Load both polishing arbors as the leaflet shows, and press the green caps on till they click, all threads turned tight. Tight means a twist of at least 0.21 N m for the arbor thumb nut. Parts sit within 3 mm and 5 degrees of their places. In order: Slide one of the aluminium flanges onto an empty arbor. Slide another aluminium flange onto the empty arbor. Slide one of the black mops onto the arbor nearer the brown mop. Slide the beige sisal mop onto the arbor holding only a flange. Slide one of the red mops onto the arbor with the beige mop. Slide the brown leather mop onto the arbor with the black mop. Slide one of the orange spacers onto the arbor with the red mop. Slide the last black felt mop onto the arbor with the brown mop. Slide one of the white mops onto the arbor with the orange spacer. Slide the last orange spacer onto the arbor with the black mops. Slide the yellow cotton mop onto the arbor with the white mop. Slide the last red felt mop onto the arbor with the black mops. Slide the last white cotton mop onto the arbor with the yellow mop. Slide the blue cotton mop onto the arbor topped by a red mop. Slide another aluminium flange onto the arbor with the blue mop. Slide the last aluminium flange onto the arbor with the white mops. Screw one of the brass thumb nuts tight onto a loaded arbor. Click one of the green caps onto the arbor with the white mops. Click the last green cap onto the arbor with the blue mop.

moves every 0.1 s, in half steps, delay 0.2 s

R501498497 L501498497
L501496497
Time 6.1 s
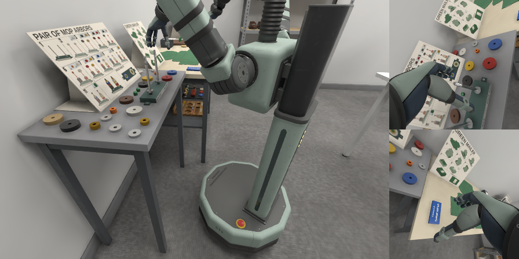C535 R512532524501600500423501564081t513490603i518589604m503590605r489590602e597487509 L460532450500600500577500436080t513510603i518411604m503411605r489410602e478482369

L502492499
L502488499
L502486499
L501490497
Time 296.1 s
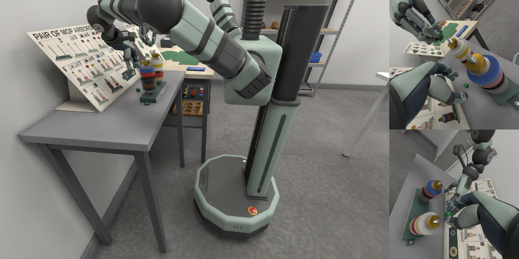C535 R451529450500600500434500425011t513527604i521550605m505551605r492536547e520483515 L435548428508600503485504401042t513488604i520433606m505433605r492466555e478499356

L488560548499534508500
L490562537499524506500
L495558527498514504500
L499542512
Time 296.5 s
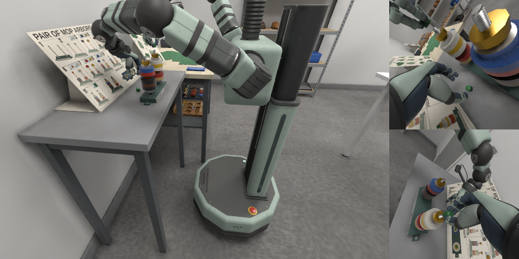C535 R453531452501600500433500425011t513527604i521550605m505551605r492536547e522483517 L432559438502600500461501408042t513488604i520433606m505433605r492466555e473504371

L500524504
hold
L502502500
hold
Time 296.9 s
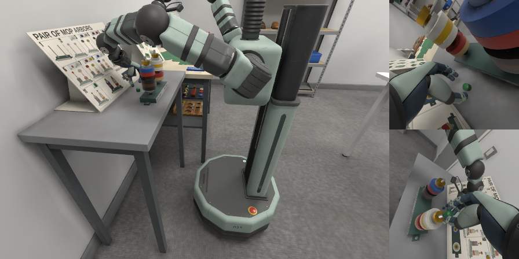C535 R453531452501600500433500425011t513527604i521550605m505551605r492536547e522483517 L430569442500600500455500411042t513488604i520433606m505433605r492466555e471508376

Rt500508497i498495498
L502498498
hold
hold
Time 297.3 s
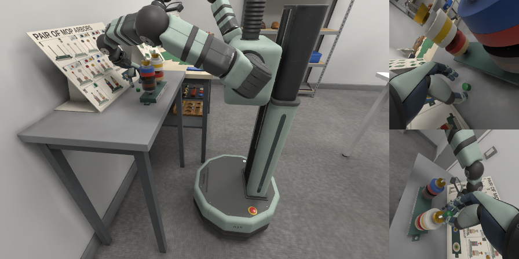C535 R453531451501600500433500425011t512527604i520550605m505551605r492536547e522483517 L430569442500600500455500411042t513488604i520433606m505433605r492466555e470508376

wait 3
R502500498
hold
hold
R502498498
hold
L502502498t500499500i500502500m500501500
R504506498 L504514498t500495500i500505500m500505500
R504512498 L504528498t500492500i500509500m500508500
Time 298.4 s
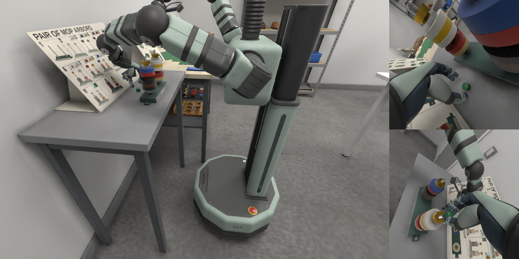C535 R453531451501600500433500425011t512526604i519550605m505551605r492536547e521483517 L430569442500600500455500411042t513488604i520433606m505433605r492466555e470508376

R502514498 L504528500t500489500i500511500m500511500
R502514498 L502520500t500489500i500512500m500511500
R504510498 Lt500490500i500506500m500511500
Lt500496500i500506500m500505500
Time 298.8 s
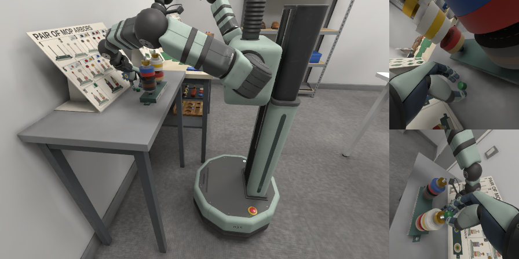C535 R453533451500600500433500425011t512526604i519550605m505551605r492536547e521484517 L430574442500600500455500411027t513481604i520441606m505440605r492466555e470510376

Lt500502500i500502499m501500500
Lt500498499i500505499m500500499
L502500498t501492497i499506498m500502498r500500497
Li499504499
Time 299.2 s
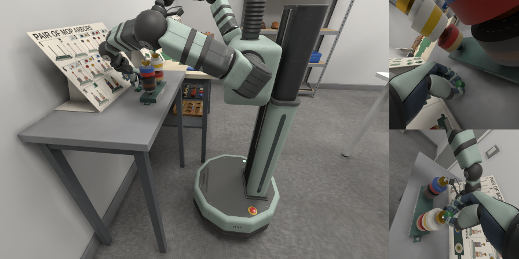C535 R453534451501600500433500425011t512526604i519550605m505551605r492536547e521484518 L430575442500600500455500411014t513475605i520448606m505449605r492466555e469511376

Lt501495499m500502500
Lt501497500r500500498
Lt501496499i500505498r500500498
Lt501494499r500500498
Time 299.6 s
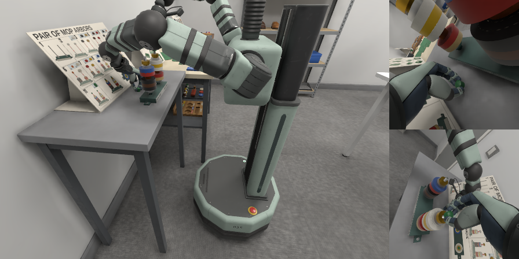C535 R453534451501600500433500425011t512526604i519550605m505551605r492536547e521484518 L430575442500600500455500411012t512474604i520449606m505450604r492466552e469511376

R502500500 L502496500r500500498
R502504500 L504488500t502492498i499505499m500502499r500499498
R502506500 L504474500
R502504500 L504456498500492500500i498506499
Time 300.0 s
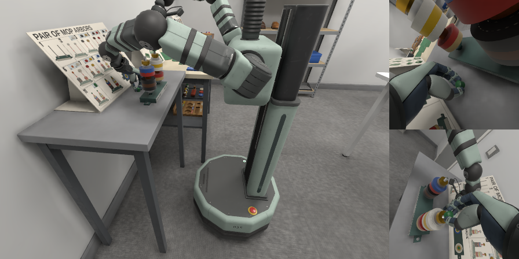C535 R453534451501600500433500425011t512526604i519550605m505551605r492536547e521484518 L430575442500600500455500411012t512474604i521449605m505450605r492466550e469511376

L503442496500482502500r500499499e510480481
L507434491500472502500i499507498m500502499
L511430489500466500500r500499499
Rt500508498i500496499 L513432488500464500500t502491498m500503499r500500499
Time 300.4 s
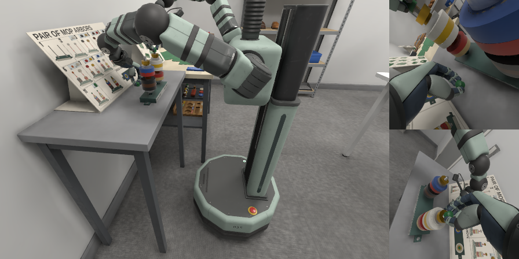C535 R453535451501600500433500425011t512526604i519550605m505551605r492536547e520485518 L431567442500600500461500408011t513474604i520449606m505451604r492465549e471507374

L512436486500462500500i498507498r500500499
L514438484502462500500
L516440484502462500500
R502500498 L518444482500464500500
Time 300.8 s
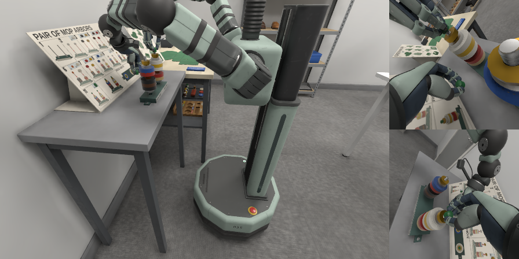C535 R453535451501600500433500425011t512526604i520550605m505551605r492536547e520485518 L433553439500600500486500401011t513474604i521449606m505451604r492464547e476500365

L522444479500462500500
L525444475500462500500
L528446468500462498500
L536446461500464500500
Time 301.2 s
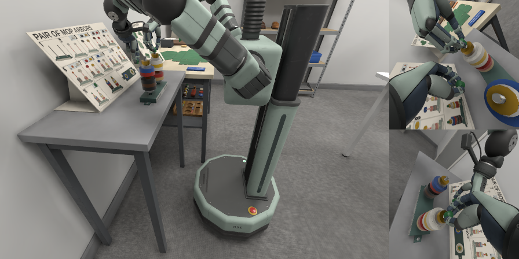C535 R453535451501600500433500425011t512526604i520550605m505551605r492536547e520485518 L437541436500600500514500401011t513474604i520449606m505451604r492464547e482494357

L541450457500464500500e537482457
L547466452500474500500
L545486452500486500500
L530502468
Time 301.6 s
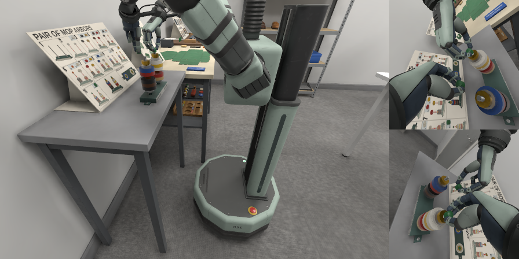C535 R453535451501600500433500425011t512526604i520550605m505551605r492536547e520485518 L444530428500600501541501409011t513474604i520449606m505451604r492464547e491489349

L514508486
L506508497
hold
hold
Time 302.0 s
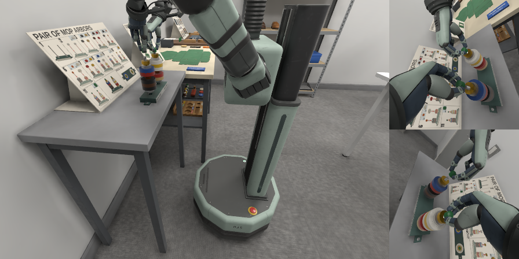C535 R453535451501600500433500425011t511526604i520549605m505551605r492536547e520484518 L450529421500600501547501412011t513474604i520449606m505451604r492464547e495490341

L502498500
L502498500500498500500
hold
hold
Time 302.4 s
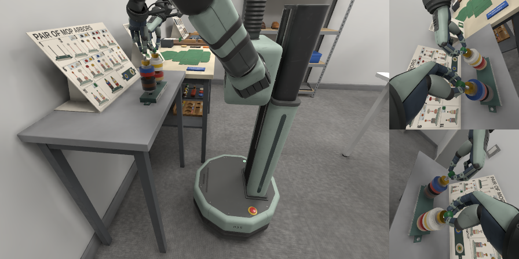C535 R453535451501600500433500425011t511526604i520550605m505551605r492536547e520484518 L450530421500600501547501412011t513474604i520449606m505451604r492464547e495490341

L500504500
L500510498
L500516498
L502514498
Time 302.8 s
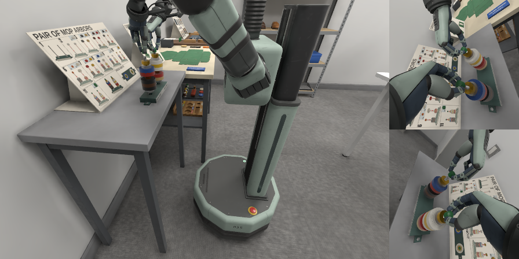C535 R453535451501600500433500425011t511526604i520550605m505551605r492536547e520484518 L450530421500600501547501412011t513474604i520449606m505451604r492464547e495490341

Rt502509498 L502508500
L502504500
hold
hold
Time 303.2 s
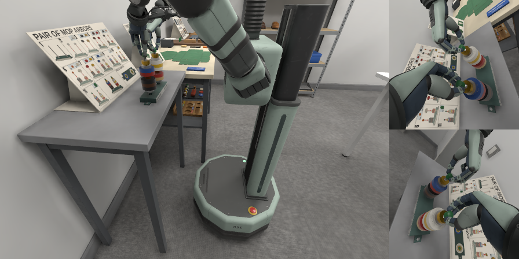C535 R453535451501600500433500425011t511526604i520550605m505551605r492536547e520484518 L450533421500600501547501412011t513474604i520449606m505451604r492464547e494491340

hold
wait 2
L502502500
L502506500
L502506498
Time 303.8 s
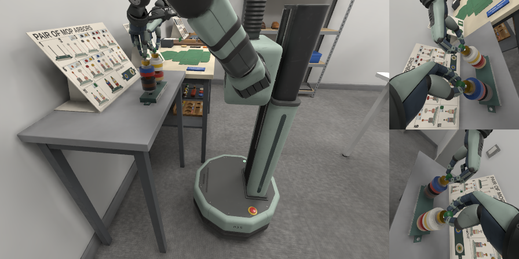C535 R453535451501600500433500425011t512526604i520550605m505551605r492536547e520484518 L450533421500600501547501412011t513474605i520449606m505451604r492464547e494491340

Lt500491497
hold
hold
hold
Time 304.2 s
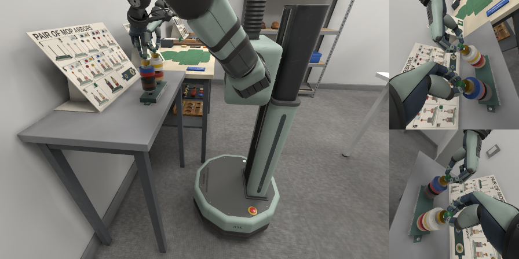C535 R453535451501600500433500425011t512526604i520550605m505551605r492536547e520484518 L450534421500600501547501412011t513474605i520449606m505451604r492464547e494491339

Rt500504499i499498499m500498499 L502500500t501495499i500504499m500501500
R502500500t500499500i500499500m500499500 Lt501500500i500499500m500501500
Ri500501500m500501500 Lt500501500m500499500
R502498500 L502496500
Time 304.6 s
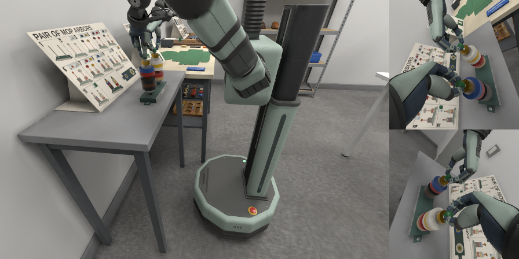C535 R453535451501600500433500425012t512526604i520550605m505551605r492536547e520484518 L450534421500600501547501412011t512474604i520449606m505451604r492464547e494491339

R502492500t500499500i500502500m500502500 L502492500t500501500i500499500m500498500
R502486500m500502500 L502488500t500501500i500499500
R504478500t500495500i500505500m500505500 L504486500t500505500i499495500m500495500
R504472502t500494500i500508500m500506500r500499504 L504484500t500507500i500492499m500492500r500501504
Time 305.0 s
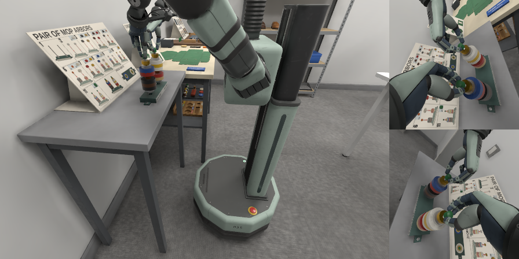C535 R453535451501600500433500425015t512524604i520551605m505552605r492536547e520484518 L450534421500600501547501412014t513476604i520447606m505450605r492464547e494491340

R509478511t501496500i500507500m500506500r500498505e507502505 L509484491t500505500i500493499
R516486518r500498506 L514488480t500502500i500496499m500495500r500501504
R517494520r500499505 L516494480i500499500r500501504
R514502514 L512502484r500501504
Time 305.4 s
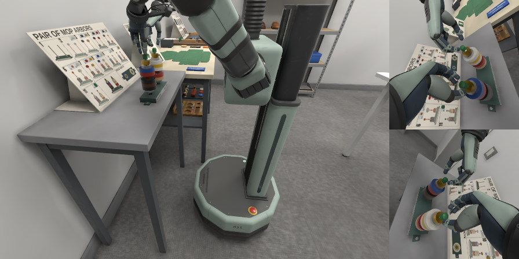C535 R454530452500600500434500425026t512519604i520558605m505558605r492535550e522483518 L450531420500600501547501412026t513481604i520441605m505443605r492465550e495490340

R507512507m501500500 L507510491m500499501
R502518504r500500501 L504518498r500500502
R500520502 L502522500
R500518500 L502526500r500500501
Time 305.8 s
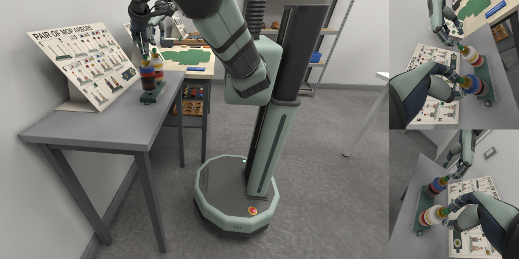C535 R456531455500600500434500425028t513519604i520559605m505560605r492534555e524485521 L452531417500600501547501412028t513481604i520440605m505441605r492466554e497491336

R502514500 L502526498i501500500
L502526498
Rm500501501 Lm501498501
Ri500501501 Li501499501
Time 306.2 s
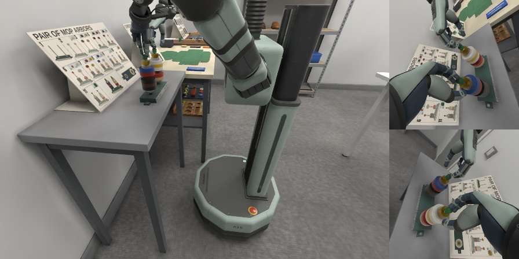C535 R456533455500600499434499425027t513519604i520559605m506559604r492534555e523485522 L452532417498600503547504412027t513481604i519441605m505442605r492466555e497492335

Lm501497501
Ri500502501 Lm500496502
Li501498502
hold
Rm500502501 Lm501496502
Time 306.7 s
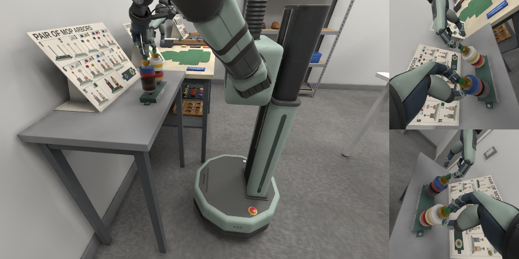C535 R456533455499600499433499425027t513519604i520559605m505559605r492534555e523486522 L452532417498600503548504412027t513481604i520441605m505442605r492466556e497492335

Lm501496502
R500510502 L504524498m501495501
R501496508502502498500i500503500 L503512492
R504482518500504498500 L504496481495498495500
R510472533496508497500i500501500 L502486466499492492500
R518470546491516493500i500499500m500499500 L504476449505484489500i499502500m499502500
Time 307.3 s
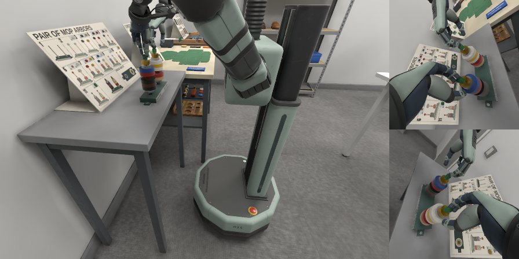C535 R456532456500600499433500426029t513519604i520561605m505561606r492534555e524486522 L452531416499600503548503412031t513481604i521438606m506438606r492466556e497492335

R521476556489522491500e527520539 L507476439509478489500i499501499m499503499
R522486562487526491500e520534546 L506482435510474487500i499501499
R518492564485528490500i500499500e520540548 L502490435510472487500
R516496563485528490500e517540542 L501492437510472487500m500501500
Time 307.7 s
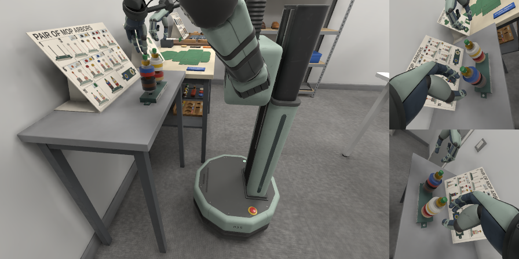C535 R459527466504600492424498435028t513519604i520560605m505560606r492534555e530488528 L453527405506600508559503419029t513481604i520440606m505439605r492466556e502494329

R517496560485526490500e517540540 L503496439512472486500
R520498562485526490500e517544538 L502496435512472486500
R522500568485528490500e522542534 L504498431512474486500
R523500572485526490500 L505498427510474487500
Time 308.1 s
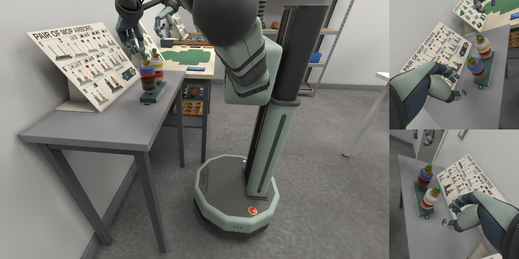C535 R463526479509597479412497452028t513519604i520560605m505560606r492534555e534497537 L453526392513597519574503433028t513481604i520440605m505440605r492466556e507499321

R522500570489518493500 L505498427507480489500
R520502564496510497500 L504498431503490494500
R514502547498506498500 L502500451502496498500
R509500525 L503500473
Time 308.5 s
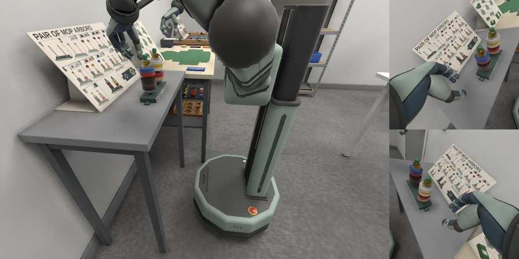C535 R467526494510594468405499468028t513519604i520560605m505560606r492534555e540505544 L454525377518594529584500446028t513481604i520440605m505440605r492466556e512506314

R505500509 L503500490
hold
R502498500
hold
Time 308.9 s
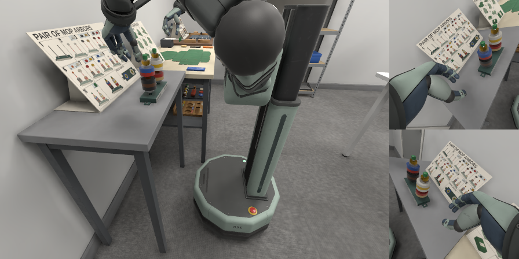C535 R469526499510594467405499469028t513519604i520560605m505560606r492534555e543508546 L454525372518594529585500447028t513481604i520440605m505440605r492466556e514508312

hold
L502498500
hold
hold
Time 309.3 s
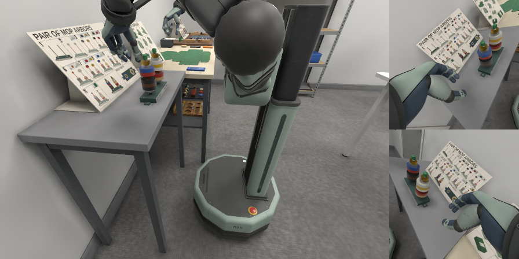C535 R469526499510594467405499469028t513519604i520560605m505560606r492534555e542508546 L454525372518594529585500447028t513481604i520440605m505440605r492466556e514508312

hold
hold
hold
hold
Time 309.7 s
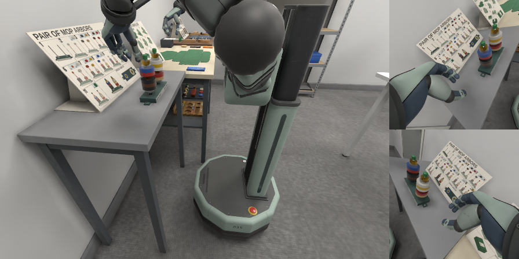C535 R469526499510594467405499469028t513519604i520560605m505560606r492534555e542508546 L454525372518594529585500447028t513481604i520440605m505440605r492466556e514507312

done
